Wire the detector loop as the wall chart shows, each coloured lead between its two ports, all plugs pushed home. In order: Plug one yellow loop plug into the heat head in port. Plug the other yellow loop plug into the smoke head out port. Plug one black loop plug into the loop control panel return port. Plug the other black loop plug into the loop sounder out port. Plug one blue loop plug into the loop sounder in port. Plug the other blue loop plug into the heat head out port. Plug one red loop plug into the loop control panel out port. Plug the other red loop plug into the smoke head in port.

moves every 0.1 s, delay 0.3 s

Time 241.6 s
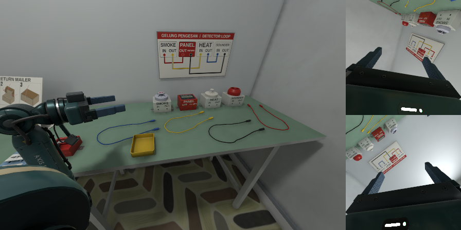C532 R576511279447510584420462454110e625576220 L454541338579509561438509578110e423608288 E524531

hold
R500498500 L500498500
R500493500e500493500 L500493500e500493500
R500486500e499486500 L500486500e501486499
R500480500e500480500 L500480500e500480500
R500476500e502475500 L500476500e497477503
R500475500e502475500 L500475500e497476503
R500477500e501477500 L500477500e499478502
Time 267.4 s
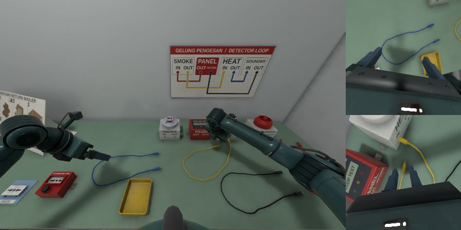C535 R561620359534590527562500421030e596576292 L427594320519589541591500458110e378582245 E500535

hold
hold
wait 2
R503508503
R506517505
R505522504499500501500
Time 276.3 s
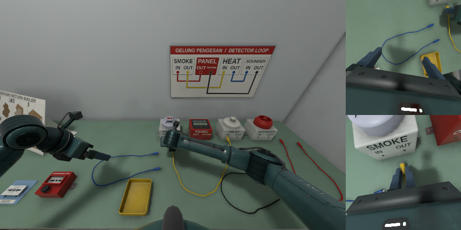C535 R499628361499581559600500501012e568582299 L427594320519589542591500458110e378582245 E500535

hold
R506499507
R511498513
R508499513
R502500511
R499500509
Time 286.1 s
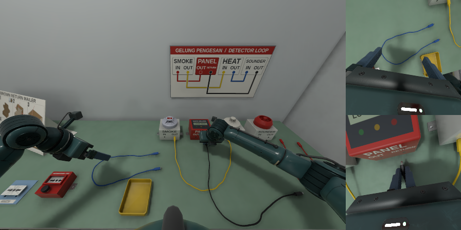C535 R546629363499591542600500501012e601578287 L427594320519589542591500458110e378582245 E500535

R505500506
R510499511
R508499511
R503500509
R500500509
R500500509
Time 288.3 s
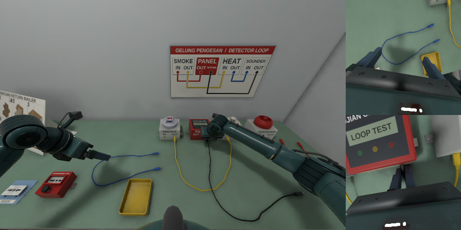C535 R549629370499591542600500501012e598577290 L427594320519589541591500458110e378582245 E500535

hold
hold
hold
R501495497
R502484491
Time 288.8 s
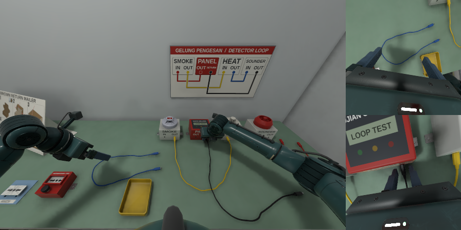C535 R549629370499591542600500501030e598577290 L427594320519589542591500458110e378582245 E500535

R511477481500502500500
R524477470500507500500e530488481
R537483462500514500500
R546490458500523500500
R550496457500530500500
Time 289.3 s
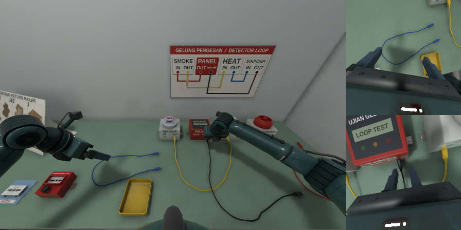C535 R553622364500591542600500498030e603575287 L427594320519589541591500458110e378582245 E500535

R550498459500532500500
R551499458499533500500
R551499457499534500500
R550498456500534500500
R551498455500534500500e520475466
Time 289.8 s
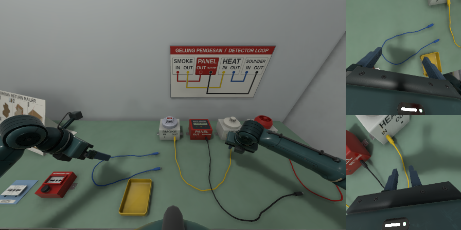C535 R579617341520590537587501451030e620570270 L427594320519589541591500458110e378582245 E500535

R550498456499533500500e517471468
R549498456499533500500
R548500456500529500500
R546503458500521499500
R537508467499513499500
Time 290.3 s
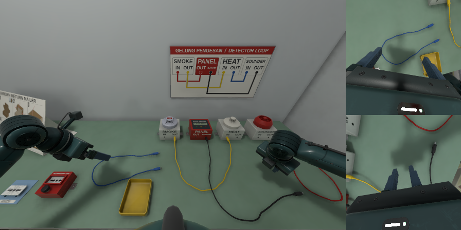C535 R606616318538591518542500409030e631559252 L427594320519589541591500458110e378583245 E500535

R522515481
R510515492500501500500
R504507497
hold
hold
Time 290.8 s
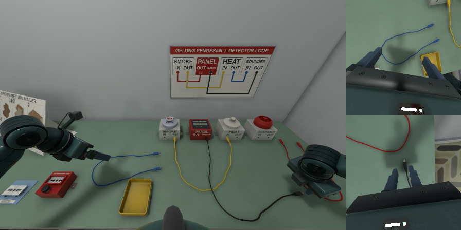C535 R625620301542590506514500401030e636542237 L427594320519589542591500458110e378583245 E500535

hold
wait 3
R502509500
R504518500500501501500
R504523500
R503524500
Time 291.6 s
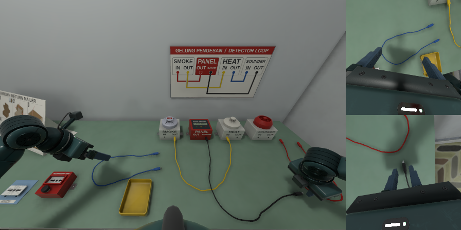C535 R626622301542590506514500401030e636542237 L427594320519589542591500458110e378582245 E500535

R502519500
R501513500
hold
R500502500
R500501500500500500470
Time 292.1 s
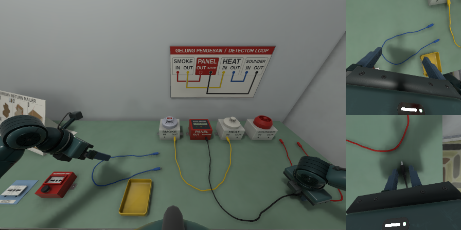C535 R627634300542591505513500401030e635547239 L427594320519589541591500458110e378582245 E500535

hold
hold
hold
hold
hold
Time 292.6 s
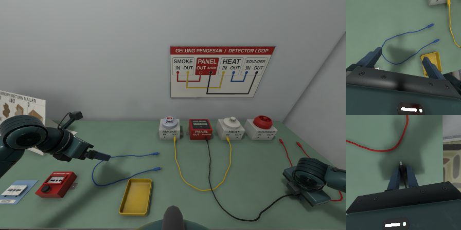C535 R628634300542591505513499401019e635548240 L427594321519589542591500458110e378583245 E500535

R500501501
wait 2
R500490501
R501479504500499500500
R505469514500491500500
R509467526500482500500
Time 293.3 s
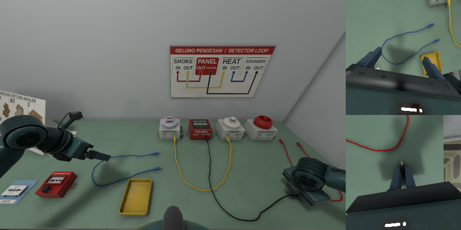C535 R627634300542591505513500401012e635548240 L427594320519589542591500458110e378582245 E500535

R511475535500473500500
R513487539500468500500
R513494541500466500500
R512497541500466499500
R512498541501465499500
